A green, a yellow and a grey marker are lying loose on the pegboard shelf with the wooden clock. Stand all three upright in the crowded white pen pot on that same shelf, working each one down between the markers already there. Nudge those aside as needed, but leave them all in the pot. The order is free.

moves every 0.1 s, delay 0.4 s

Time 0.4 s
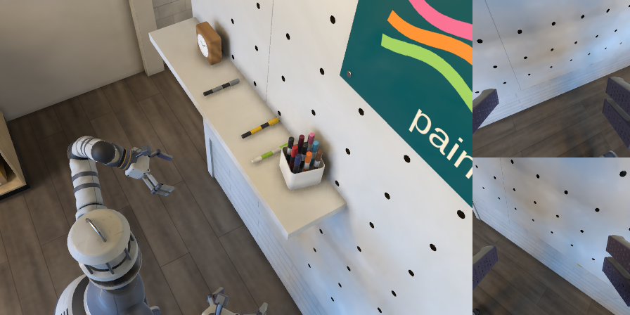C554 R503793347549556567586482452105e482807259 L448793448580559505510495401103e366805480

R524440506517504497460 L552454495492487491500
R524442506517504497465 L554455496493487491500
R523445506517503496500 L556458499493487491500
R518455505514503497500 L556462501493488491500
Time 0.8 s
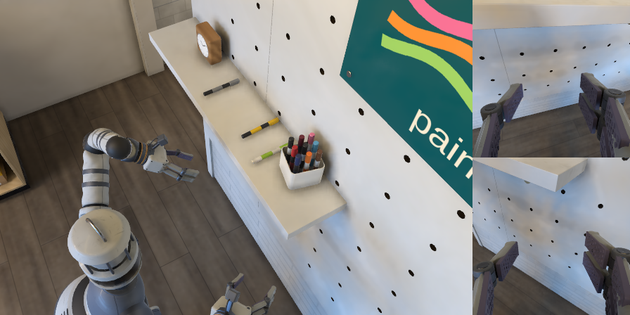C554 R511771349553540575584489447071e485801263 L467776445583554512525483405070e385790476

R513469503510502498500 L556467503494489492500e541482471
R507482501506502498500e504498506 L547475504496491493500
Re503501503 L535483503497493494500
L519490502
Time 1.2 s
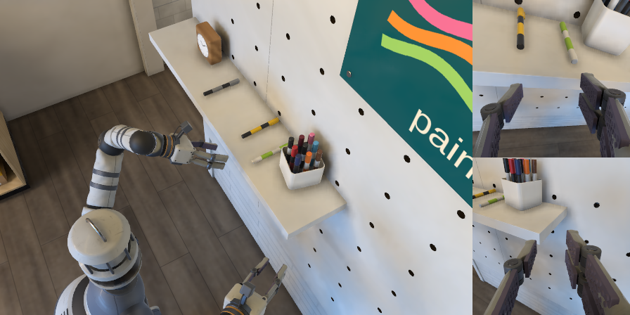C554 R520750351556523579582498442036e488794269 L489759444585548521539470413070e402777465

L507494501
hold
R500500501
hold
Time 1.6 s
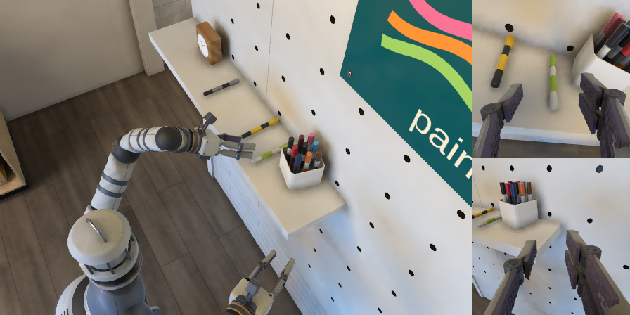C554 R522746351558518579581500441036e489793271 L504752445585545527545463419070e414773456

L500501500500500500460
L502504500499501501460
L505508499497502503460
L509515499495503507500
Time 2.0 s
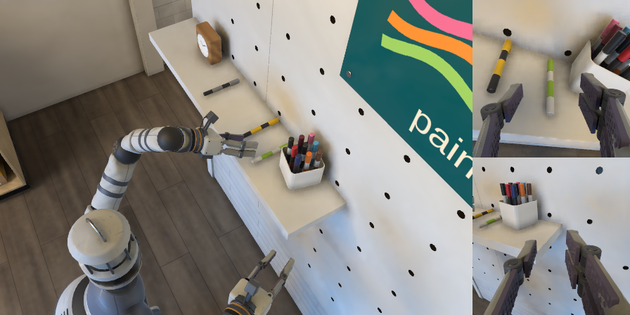C554 R522745352558518579581500441036e489793271 L504751445586544527545463419070e414773456

L512520498494505511467
L514523498494506512500
L514521498495505510500
L512517499497503506500
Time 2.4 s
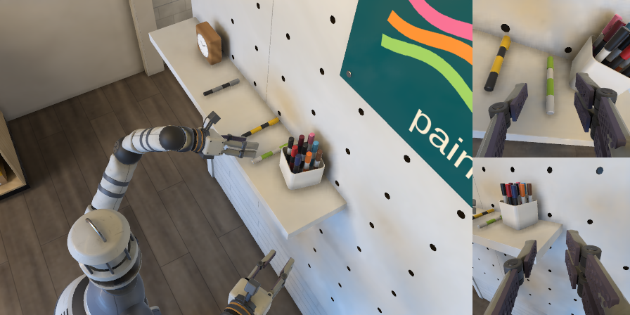C554 R522745352558518579581500441036e489793271 L506755445584549523544462419035e415774456

L509511500498501503500
L506506500
L504503501500500500500
L503503501
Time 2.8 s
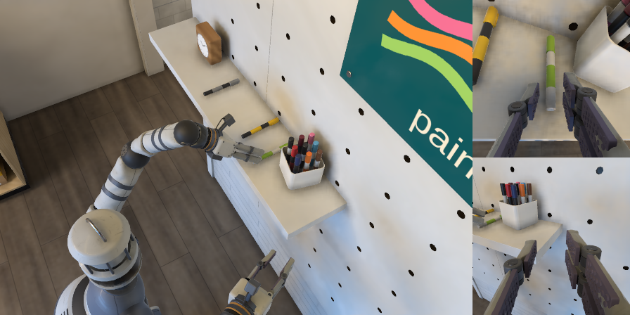C554 R522745352558518579581500441036e489793271 L511763444578561514544462419026e421775452

hold
hold
L502504501500500500482
L502506501
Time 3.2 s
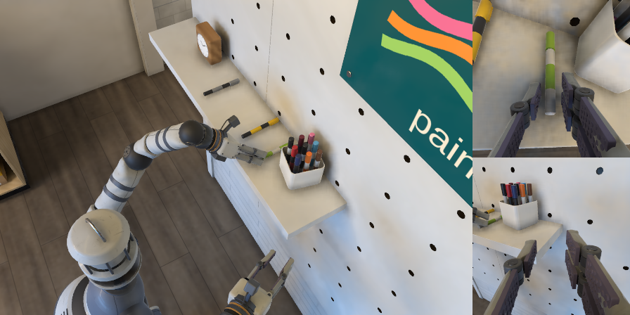C554 R522745351558517579581500441036e489793271 L513764444577562513544462419026e422775452

hold
L502506500
hold
hold
hold
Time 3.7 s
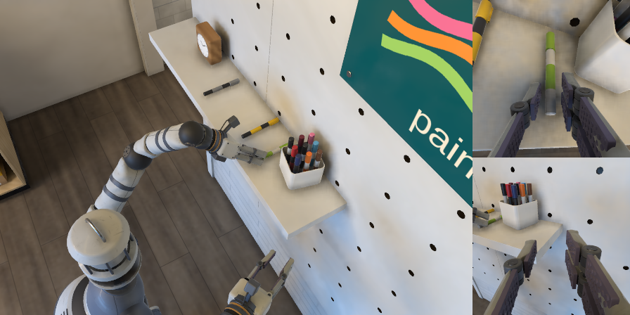C554 R522745351558517579581500441036e489793271 L513764444578561514544463418025e422776453

R499499507501499501500 L501501498
R496498516502499503500 L499496497
R492497532504498505500 L494485494502500497500
R488495544506497507500 L487474495504501492500
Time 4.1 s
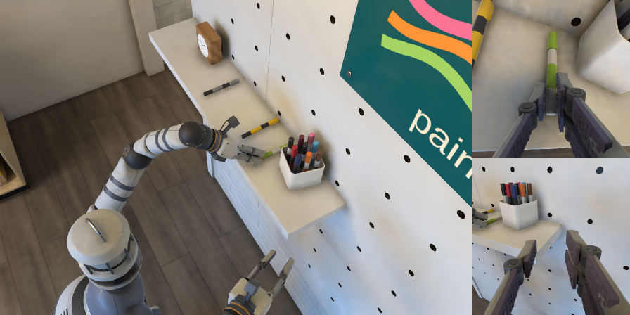C554 R522745352558518579581500441036e489793271 L513765444578561514544462419012e422776453

R485495553507497509500 L478471503508505485500
R485495557508497509500 L473475513511511479500
R484495558508497509500 L469487526512517476500
R484495559508496509500 L466498535513522474500
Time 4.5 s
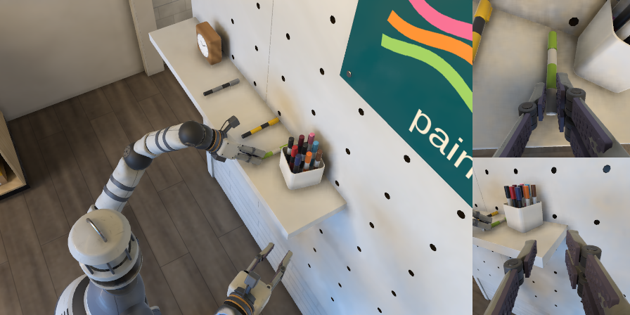C554 R520745360556517581582506443036e491789277 L511761443579559514543462418012e420774453

R485495558508496510500 L464505540514524474500
R485495558509496510500 L464507540514525474500
R485495557509497509500e502489542 L465506538514524476500
R485495557509497509500 L467505536512521477500e463543512
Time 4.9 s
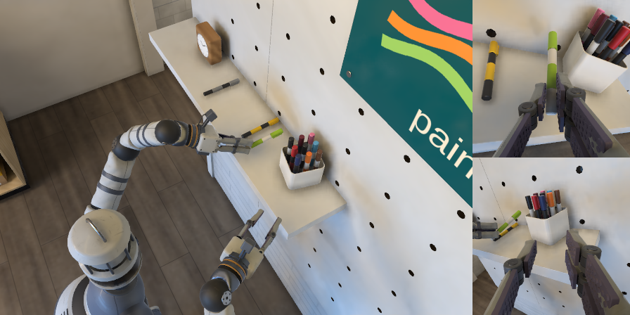C554 R514742383550516585582523448036e493782290 L501753449595532507518466408012e403786472

R485495558508496509500 L474503530509516481500e473526505
R485494557508496509500 L483500520506510487500
R486495557509497510500 L493501510503505494500
R486495556509497510500
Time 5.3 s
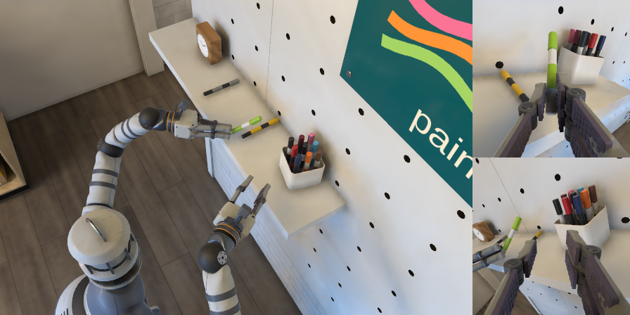C554 R509740407544512589580539455036e494776307 L486756464597499477477485404012e385809483

R485495555509497509500
R487495550508497508500
R490496538506498506500
R494497525504499504500
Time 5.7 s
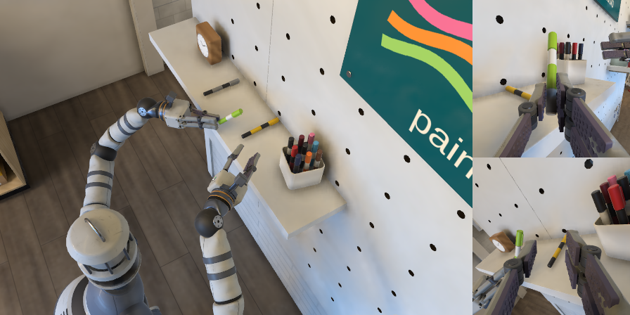C554 R503738430538508592576554464036e490773326 L480756471593486465464497407012e381812483

R498498511
R500499503502500500500
hold
hold
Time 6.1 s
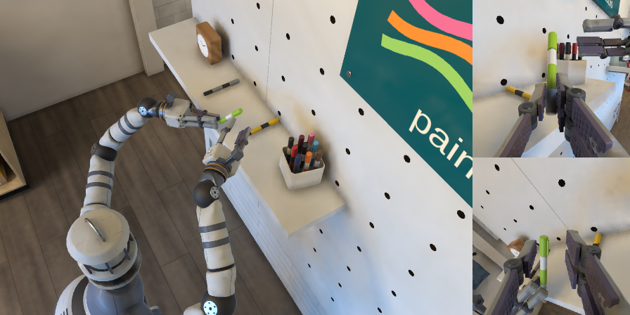C554 R498736449534504594571565472036e485773340 L481756472593486465464496407012e381812483

R502500503
R503500506
R504501512
R505501516
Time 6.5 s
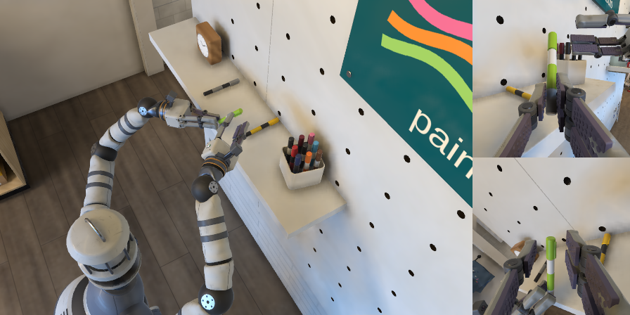C554 R497736450534503594570566473036e485773341 L481756471593486465464497407012e381812483

R506501519
R506500519
R505500515
R503499509
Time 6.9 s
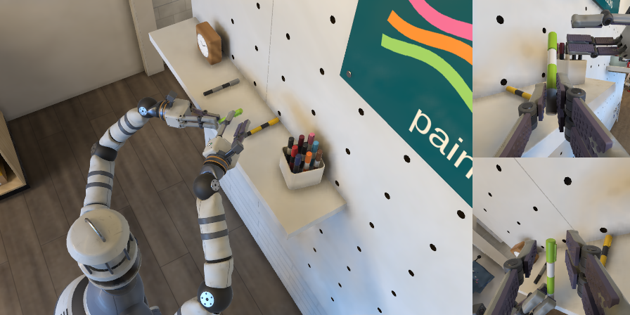C554 R499736454533503594570566473036e483773345 L481756471593486465464496407012e381812483

R501499504
hold
hold
R500500500500500500471
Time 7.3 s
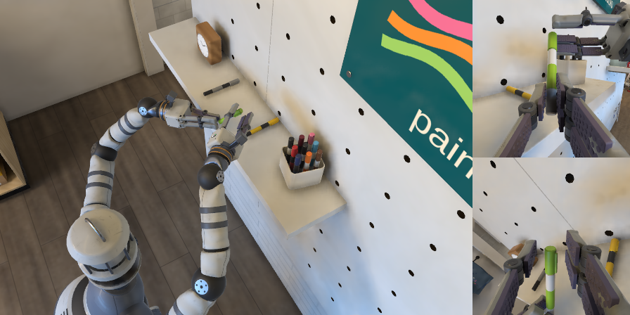C554 R501736460533503594570566473036e479775352 L481756471593486465464496407012e381812483

hold
hold
hold
hold
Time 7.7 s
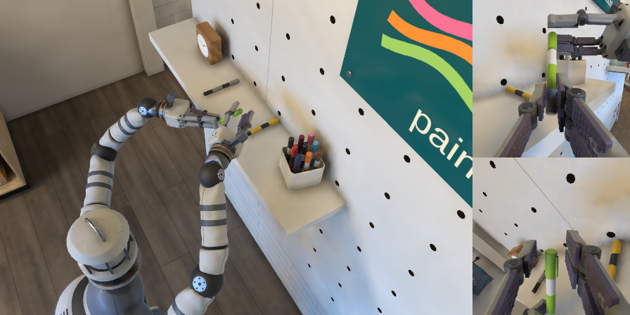C554 R501736461534503594571566473036e478775352 L481756471593486465464496407012e381812483

hold
hold
hold
hold
hold
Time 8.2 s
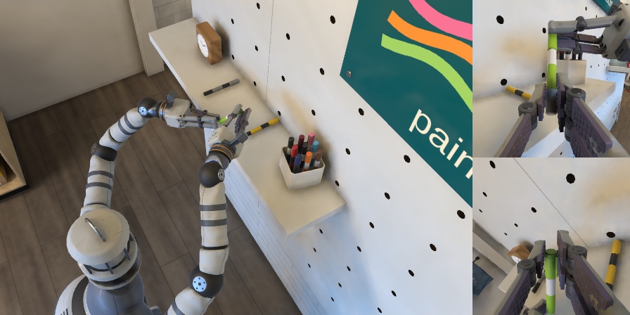C554 R501736461534503594571565473012e478775352 L481756471593486465464497407012e381812483

L500501500500500500524
hold
hold
L500500500
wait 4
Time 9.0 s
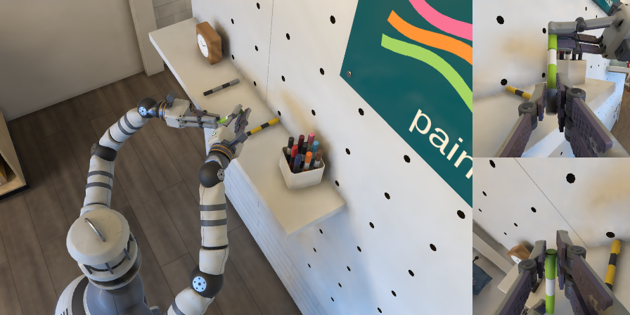C554 R501736461534503594571565473012e478775352 L480756471593486465464497407018e381813483

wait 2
R504496499 L495501502500500499514
R508490496 L490502503500499500500
R513482489499503495500 L490503504496493506500
R517475480498508489500 L496503502492486512500
R520469469495513481500 L509502497489480517500
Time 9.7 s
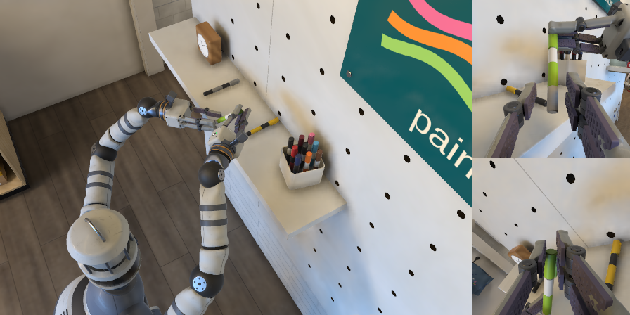C554 R501736461533503594571566473012e478775353 L480756471593486465464497407036e380813483

R519467462493517475500 L521501493486475521500
R517468459492519471500 L529499491485473522500
R515468458493520470500 L530498490485472521500
R514469458493520470500 L528499490486472521500
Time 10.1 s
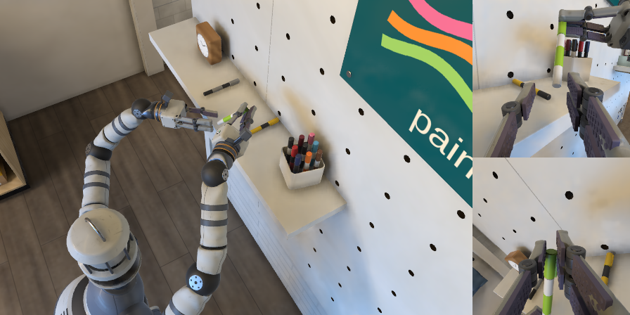C554 R507728455540501592575557467012e475771351 L478757473597494477477487404051e376808482

R513469459492520470500 L526499490487474520500
R513471461492519471500e502495481 L519499492490480515500
R512472464493518473500e508501486 L512500495494486510500
R508479474495513480500e510504491 L505501498497492505500
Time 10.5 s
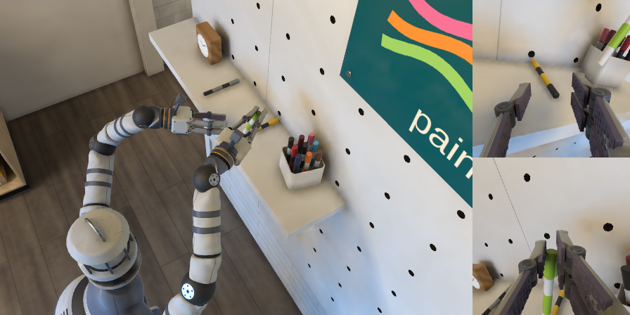C554 R513715439561490579579521442012e474764341 L489757469597523511518467407050e391790476

R504485483497508487500e506501493
R502493492499504494500 L500501500
L501501500
hold
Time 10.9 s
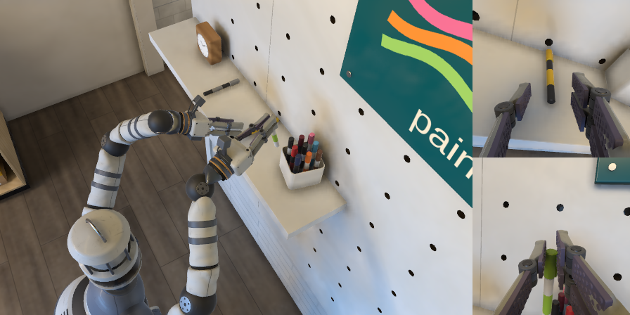C554 R518704423572472564562485423012e476763335 L496757466585543529547462420050e402779467

R500500500500500500500
hold
R502501500 L502502501499501501475
R504501501 L505504502498503504500
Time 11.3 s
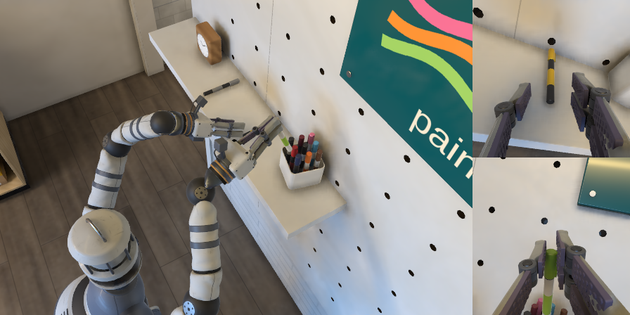C554 R519701420573468560556479420012e476763334 L496757466585544531548462421050e403779467

R509501503 L511508504495505509500
R515501504 L517512506492508513500
R520502505500500501500 L519514506492508513500
R522503505 L517513504495505508500
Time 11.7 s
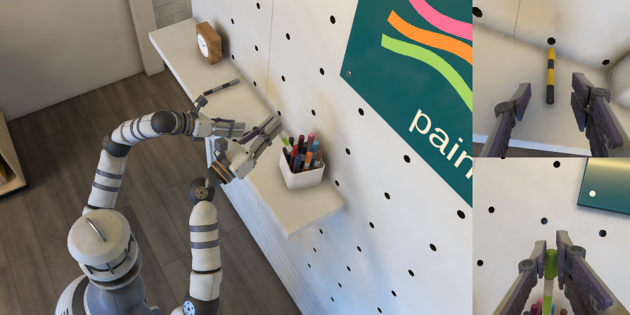C554 R520701420573468560556479420012e477764334 L497758466584546528547462420050e404779467

R520502505500499501500 L511509502498502503500
R520503505 L506505501
R519504505500500501500 L503502501
R518506505499500502500
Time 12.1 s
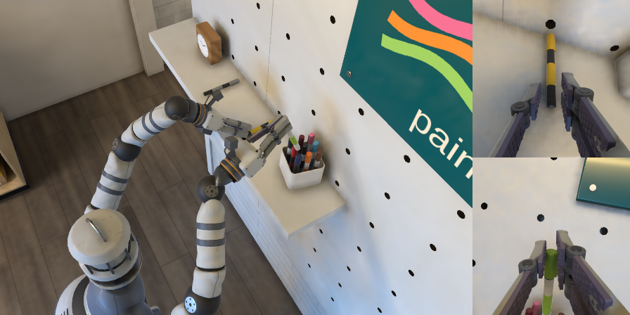C554 R527702422573469560557479420012e477765338 L504763468577562515546462419025e413777461

R515508504499500504500 L502502501
R512511503499499505500
R511514503498499506500
R512518503498499507500
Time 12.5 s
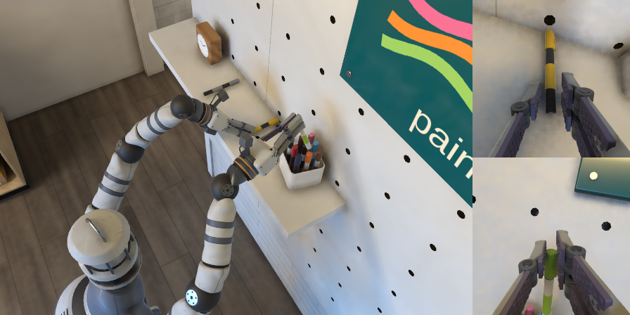C554 R535703424573470561558480421012e477767342 L505764468577562514545462419025e414778460

R512521503498499508500
R512523503497499509500
R512524502497499509500
R511526503497499510500
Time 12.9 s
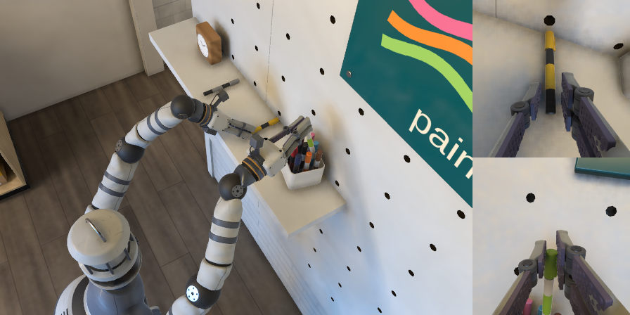C554 R539709425575478563560483422012e477769344 L505764468577562515545462419025e414778460

R510526503497500510500
R508524503497500509500
R507521502498500507500
R506517501498499506500
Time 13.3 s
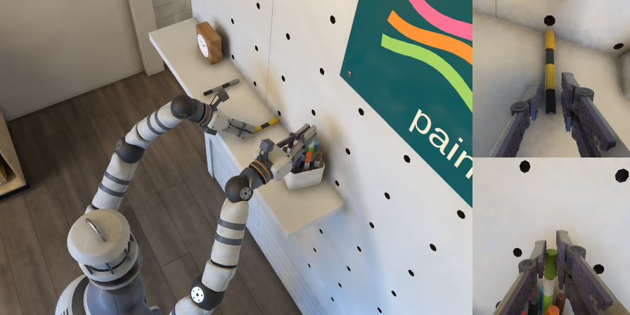C554 R544719426576489564563488423012e480771344 L505764468577562515545462419025e414778460

R504513501498500505500
R502509501499500504500
R501506501
hold
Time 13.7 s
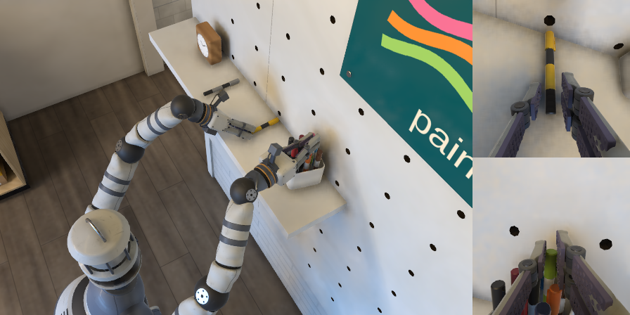C554 R547727427576499565564492424012e483772343 L505764468577562515545462419025e414778460

hold
hold
R501500501500500500512 L501503501500500500482
L501505501
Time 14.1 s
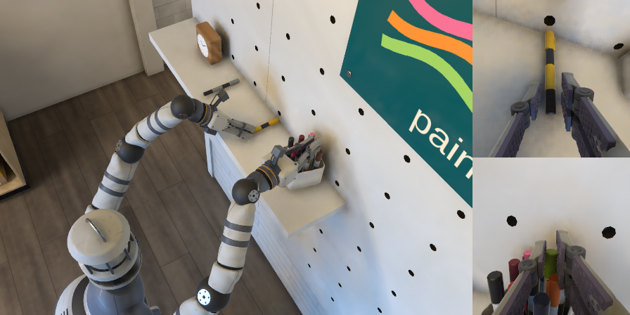C554 R548730427576502565565494424012e483773343 L505764468577562515545462419025e414778460

hold
L501505500
hold
hold
L502503500499500501500
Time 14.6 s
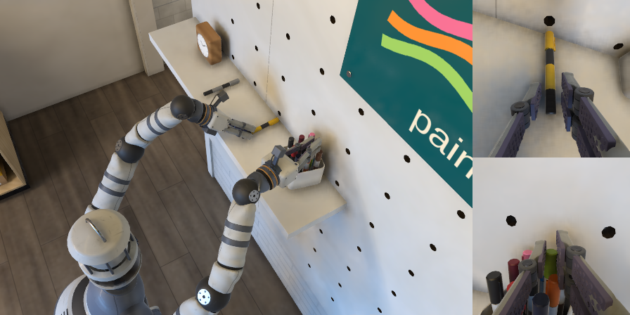C554 R548730427576502565565494424012e483773343 L505764469578561515545462419025e414778461

hold
L501503500500500501495
hold
hold
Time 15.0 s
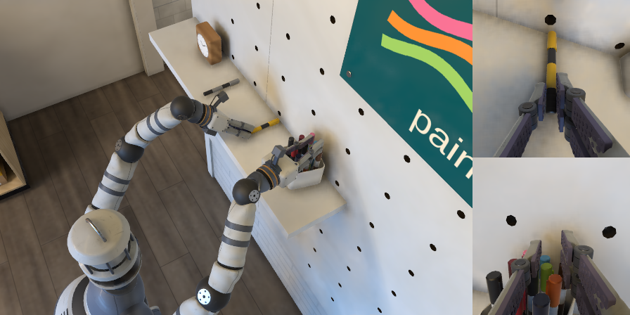C554 R548730427576502565565494424024e483773343 L505765469578561515545462419012e414778461

R500500500
hold
hold
hold
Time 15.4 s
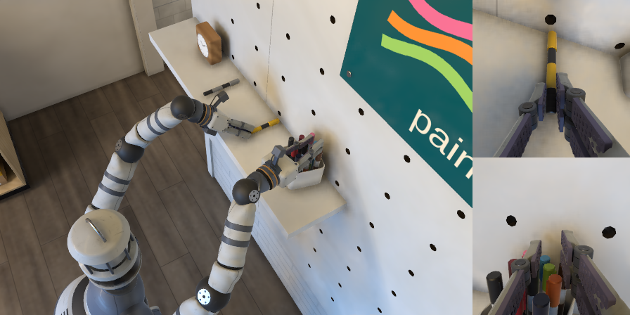C554 R548730427576502565565494424024e483773343 L505765469578561515545462419012e414778461

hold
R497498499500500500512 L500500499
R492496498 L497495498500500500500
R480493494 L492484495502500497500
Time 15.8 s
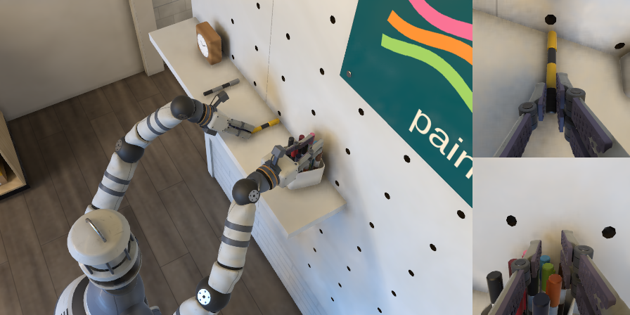C554 R548730427576502565565494424024e483773343 L505765469578561515545462419012e414778461

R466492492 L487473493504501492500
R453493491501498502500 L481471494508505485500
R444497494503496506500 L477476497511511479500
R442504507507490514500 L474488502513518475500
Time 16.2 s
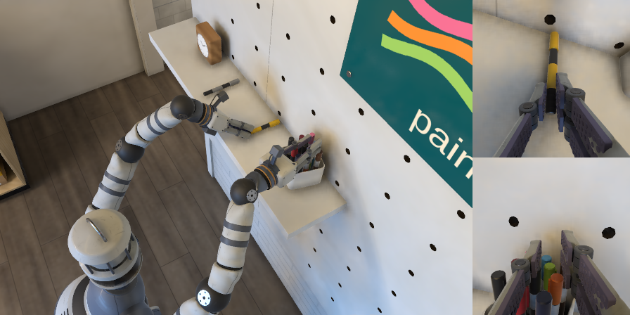C554 R544728426576502565565494424027e483771341 L504762468578561515545462419011e413777461

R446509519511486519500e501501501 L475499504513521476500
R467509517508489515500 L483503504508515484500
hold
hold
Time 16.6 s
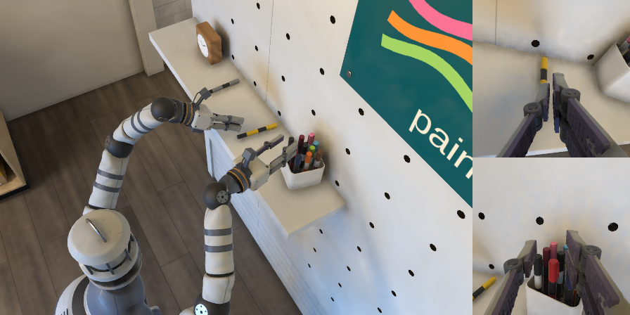C554 R523727425572504569569503428036e482767332 L495753466593536511524465409004e400784471

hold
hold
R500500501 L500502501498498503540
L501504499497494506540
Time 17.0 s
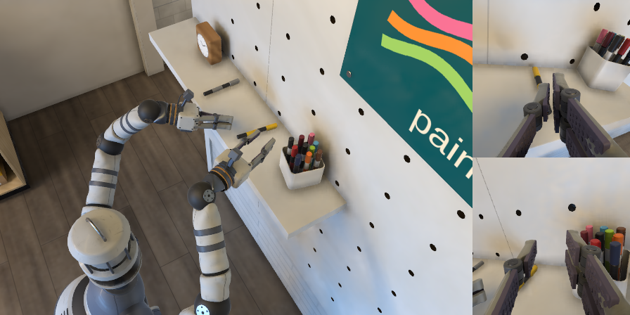C554 R515729429564507576574518435036e483768334 L491753467598522500507469405004e392792477

L502506498494490511540
L503509499491487514540
L503508500492488513540
L502506500495491509540
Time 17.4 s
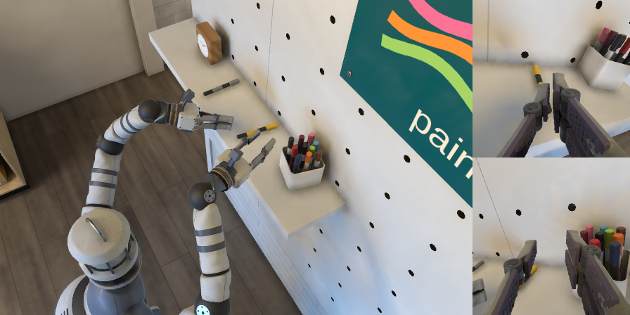C554 R515729429564508576574518436036e483768334 L491754467597525503511468406004e393791476

L500503500498496505520
L500501500499498502500
hold
L500500500500500500500
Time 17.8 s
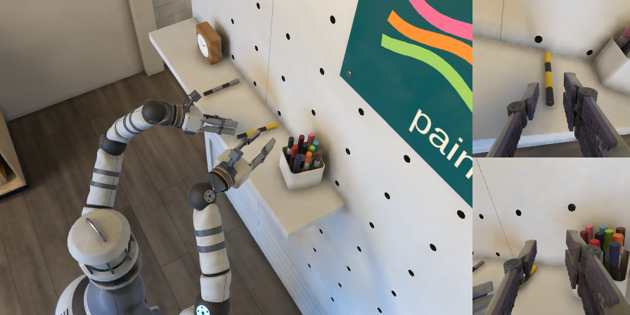C554 R515729429564508576574518436036e483768334 L492757467590542514531462413044e398784472

hold
hold
hold
L504503500499501503475
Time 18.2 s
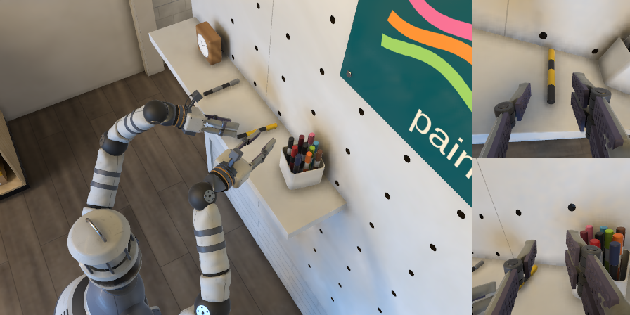C554 R515729429564508576574518436036e483768334 L492757467589544515533462414051e398783471

L509506501497503506500
L517511502495505512500
L521514503494507515500
L520514501496505512500
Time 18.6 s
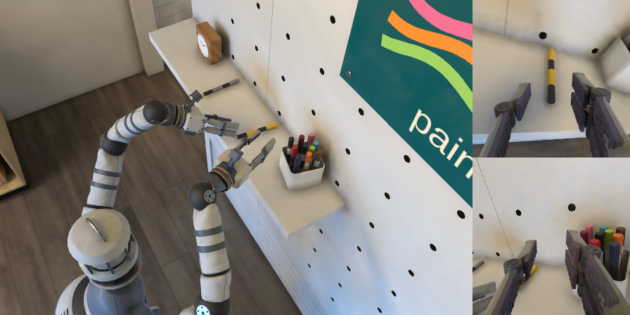C554 R515729429564508576574518436036e483768334 L493757467588545514533462414051e399783471

L515511500498503506500
L509507500
L505505501500500501500
L503502500
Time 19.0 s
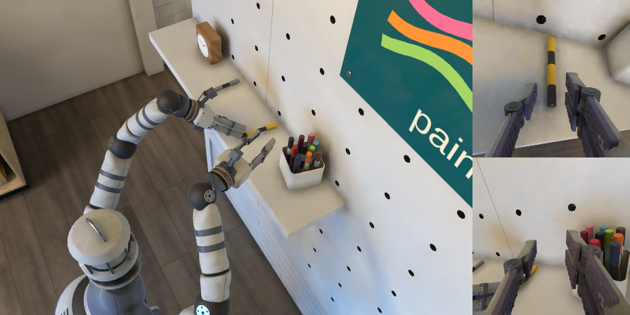C554 R515729429564508576574518436036e483768334 L500762468580560503532462413026e410779464

hold
hold
hold
hold
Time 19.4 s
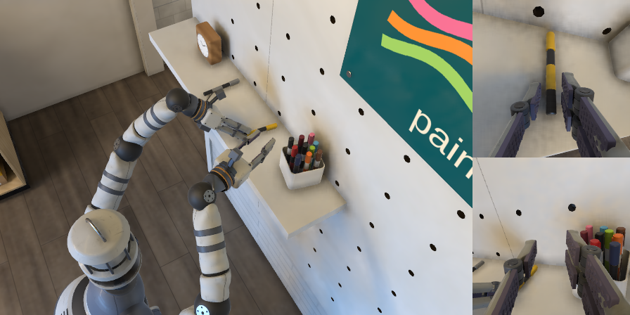C554 R514729429564508576574518436036e483768334 L502764468578562502532462413026e412779462

L502504500500500500482
L502506500
hold
L502506500
L502505499
